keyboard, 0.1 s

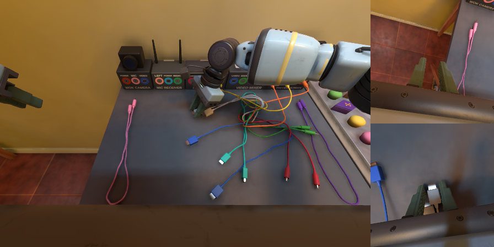R 36 410 341, -32 94 -13, -36 0 93, 28. L -348 243 226, 0 94 35, 100 0 1, 25. Base. Head 0 55. Camera 429, 0 82 57, 100 0 0

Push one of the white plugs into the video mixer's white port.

R> d4 f1 w1
